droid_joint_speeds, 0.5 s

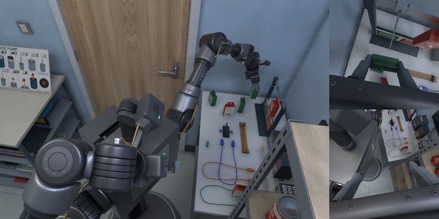R joints 153 32 -70 100 -70 71 -95, 236 -82 632, -9 54 -83, 84 49 23, 110. L joints 19 128 -75 81 -16 33 -59, 191 866 228, 33 23 -92, 58 -82 0, 57. Torso joints 751. Base. Camera 446 -288 1160, -43 52 -74, 76 64 0

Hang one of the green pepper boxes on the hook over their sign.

[0.00, -0.01, 0.00, 0.00, 0.00, 0.00, 0.00, 0.00, -0.02, -0.04, 0.01, -0.07, 0.04, 0.07, -0.08, 0.51, 0.000, 0.000, 0.000, 0.000]
